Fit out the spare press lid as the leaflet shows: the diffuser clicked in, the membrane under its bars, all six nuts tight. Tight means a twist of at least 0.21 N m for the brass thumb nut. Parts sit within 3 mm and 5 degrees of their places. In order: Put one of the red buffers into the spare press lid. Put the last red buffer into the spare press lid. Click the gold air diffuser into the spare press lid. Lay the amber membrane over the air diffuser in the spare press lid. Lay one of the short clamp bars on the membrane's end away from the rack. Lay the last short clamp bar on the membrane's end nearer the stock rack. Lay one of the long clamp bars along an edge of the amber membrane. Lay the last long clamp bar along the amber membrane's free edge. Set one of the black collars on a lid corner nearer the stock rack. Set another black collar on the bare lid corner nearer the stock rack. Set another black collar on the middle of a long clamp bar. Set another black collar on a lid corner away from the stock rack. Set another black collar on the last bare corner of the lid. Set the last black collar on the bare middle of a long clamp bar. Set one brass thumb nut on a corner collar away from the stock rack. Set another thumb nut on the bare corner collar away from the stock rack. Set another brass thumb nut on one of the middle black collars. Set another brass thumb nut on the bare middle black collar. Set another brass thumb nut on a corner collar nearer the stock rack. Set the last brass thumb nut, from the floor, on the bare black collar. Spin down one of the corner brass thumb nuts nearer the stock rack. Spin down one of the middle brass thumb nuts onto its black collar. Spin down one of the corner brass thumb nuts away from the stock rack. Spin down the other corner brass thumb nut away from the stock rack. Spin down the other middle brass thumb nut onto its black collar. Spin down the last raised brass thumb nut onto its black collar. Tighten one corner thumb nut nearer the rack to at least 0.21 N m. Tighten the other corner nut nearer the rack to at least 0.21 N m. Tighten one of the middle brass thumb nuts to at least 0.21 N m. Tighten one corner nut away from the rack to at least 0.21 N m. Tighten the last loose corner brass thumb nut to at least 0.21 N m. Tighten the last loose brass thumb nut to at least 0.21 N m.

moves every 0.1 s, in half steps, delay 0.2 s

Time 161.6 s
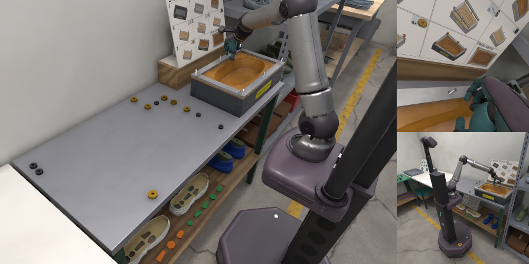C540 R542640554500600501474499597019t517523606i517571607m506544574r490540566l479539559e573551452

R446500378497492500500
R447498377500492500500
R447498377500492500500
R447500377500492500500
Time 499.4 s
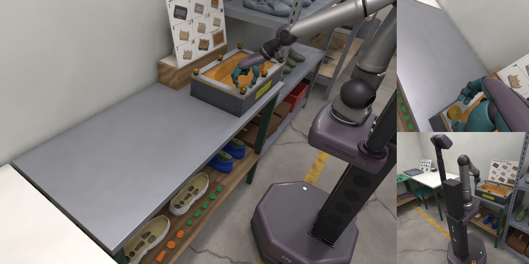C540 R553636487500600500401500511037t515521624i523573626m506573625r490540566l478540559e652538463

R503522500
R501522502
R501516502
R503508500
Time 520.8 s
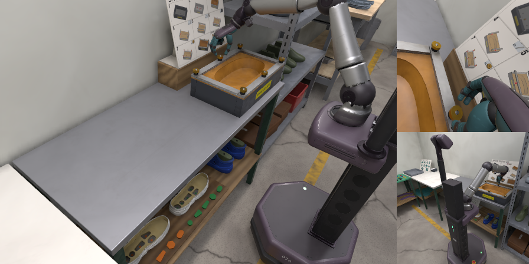C540 R534636562500600500401500485037t515521625i524573625m506573625r490541566l478540559e623559513

R502520499
R502516499t500506500i500495500m500495500
R503510500500502500500
R502504499500504500500t500505500i500495500m500495500
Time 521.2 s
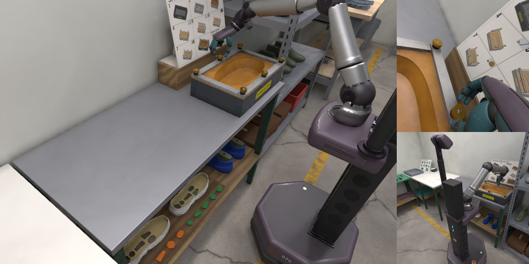C540 R534639562500600500401500485037t515521625i524573625m506573625r490541566l478540559e623560513

R502500499500506500500t500505500i500495500m500495500
R502498499500508500500t500501500i500495500m500495500
R502498499501508502500i500495500m500495500
R502498499501508502500t501510498i499497499m500497499
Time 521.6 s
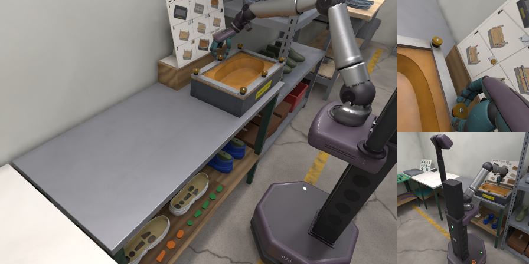C540 R534641563500600500401500487025t515526625i524566625m506566625r490541566l478540559e623560513

R502498499500508500500t503526492i498491497m500491496r500500498l501500498
R502498499500510500500t505539484i497484494m499484492r500500497
R502498499500526500500t506540481i497481493m499482491r500500497l501500497
R500498497500544500500t506540481i497479492m499481491r500500497
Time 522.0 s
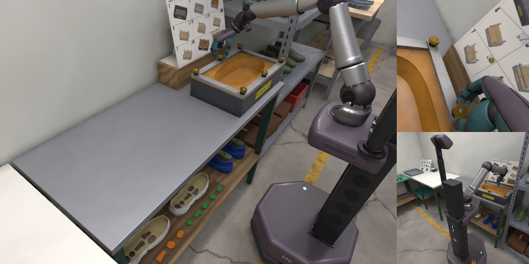C540 R534641563500600500400500492021t514528625i524564625m506564625r490541565l479540559e623559512

R500498497500556500500r500500497l500500498
R499498498500562500500t507539481r500500497l500500498
R499498498500564500500r500500497l500500498
R499498498500564500500
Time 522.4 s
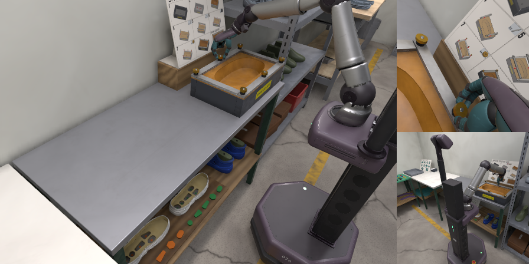C540 R535641563500600500401500514019t513530624i525564625m504563625r490540561l479540556e622556507

R500498497500564500500r500501498l500501498
R500498497500562500500
R497498497502562499500e440504417
R497498497502560499500t509539481r499501498l500501499
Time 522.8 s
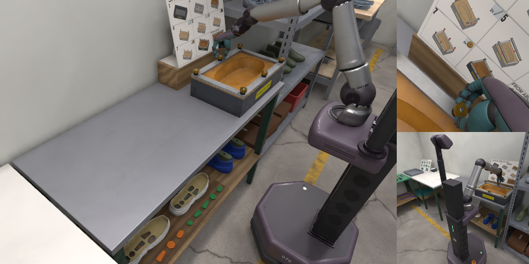C540 R535641563500600499414501550018t512530624i525564625m504563625r490541558l479540553e618553496

R497498497503550500500
R499498498501536502500
R499498498500526500500
R499498498500522500500
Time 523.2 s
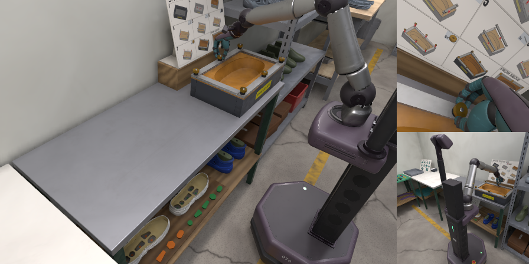C540 R534641563500600499437501577019t513530624i525563625m504563625r490542556l478541552e608553483

R499498498502522499500i495479492r500501500l500500499
R499498498500522500500
R499498498500522500500
R499498498500522500500
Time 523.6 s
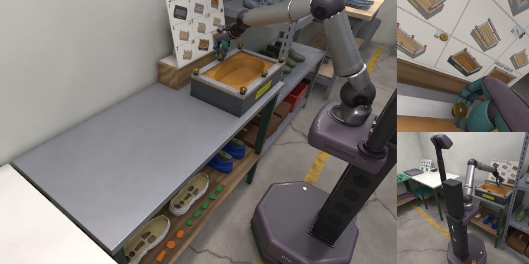C540 R534641562500600499449500586019t513530624i525564625m504563625r490542556l478542551e604555477

R499498498500520500500
R499498498500520500500
R499498498500520500500
R499498498500522500500
